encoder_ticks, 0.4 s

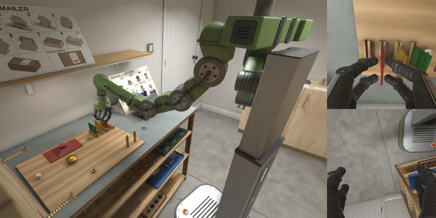R joints 73 -55 88 80 119 149 -43, 164 -462 90, 0 0 -100, 0 100 0, 126, tips 18 -74 147, 18 74 147, -18 74 147, -18 -74 147. L joints 26 36 15 59 137 128 33, 614 449 84, 15 4 -99, -24 97 0, 12, tips 19 14 147, 18 -14 147, -18 -14 147, -18 14 147. Torso joints 747. Base. Camera -272 745 635, 66 -58 -48, -65 -76 3
2875,1418,3049,2963,3405,3738,1554,126,18,-74,147,18,74,147,-18,74,147,-18,-74,147,2345,2462,2216,2724,3601,3499,2426,12,19,14,147,18,-14,147,-18,-14,147,-18,14,147,747,0,0,2048

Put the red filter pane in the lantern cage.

2875,1418,3049,2963,3405,3738,1554,126,18,-74,147,18,74,147,-18,74,147,-18,-74,147,2344,2462,2216,2724,3601,3499,2426,0,19,8,147,18,-8,147,-18,-9,147,-18,9,147,747,0,0,2048
